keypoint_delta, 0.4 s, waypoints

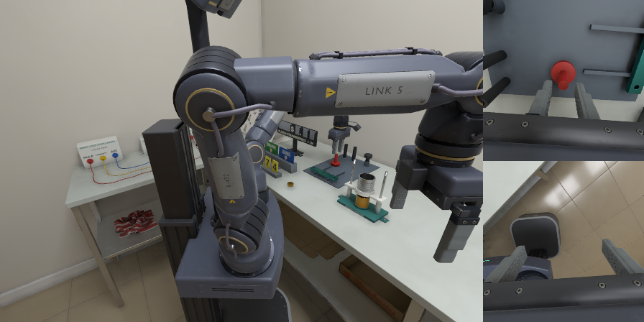R 273 274 290, 0 100 0, -6 0 -100, 110. L 471 498 1095, 0 100 0, -86 0 -51, 32. Base. Camera 588, -3 43 90, 100 6 0

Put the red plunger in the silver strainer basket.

R500500500 L500522500500500500500500500 B500500500
